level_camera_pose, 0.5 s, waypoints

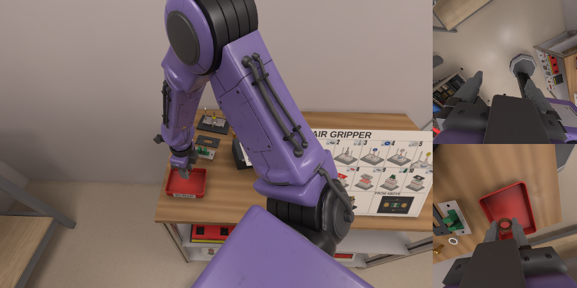R -107 597 382, 0 100 0, -26 0 -97, 31. L -544 160 -180, 0 100 0, 64 0 77, 94. Base. Head -50 49. Camera 669, 0 76 65, 100 0 0
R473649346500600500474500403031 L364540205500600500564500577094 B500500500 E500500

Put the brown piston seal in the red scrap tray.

R473650342500600500474500403022 B500500501 E501500
